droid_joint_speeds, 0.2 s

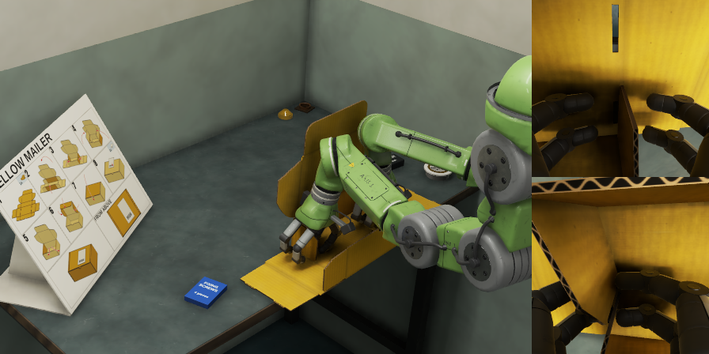R joints -16 2 62 30 30 -116 -38, 546 -104 806, 3 -15 -99, -3 99 -15, 1, tips 18 -13 128, 18 3 126, -18 3 121, -18 -14 129. L joints -16 1 55 42 25 -110 -39, 572 105 806, 17 14 -98, -2 99 14, 48, tips 19 32 131, 18 -32 129, -18 -30 130, -18 31 131. Torso joints 693. Base. Camera -433 1244 1876, 61 -61 -50, -70 -72 3

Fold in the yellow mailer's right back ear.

[0.00, 0.00, -0.03, 0.04, 0.01, -0.02, 0.01, 1.00, 0.000, 0.000, 0.000, 0.000, 0.000, 0.000, 0.000, 0.000, 0.000, 0.000, 0.000, 0.000, 0.04, -0.09, 0.19, -0.03, 0.28, -0.27, 0.10, 0.56, 0.000, 0.000, 0.000, 0.000, 0.000, 0.000, 0.000, 0.000, 0.000, 0.000, 0.000, 0.000, 0.001, 0.000, 0.000, 0.00]
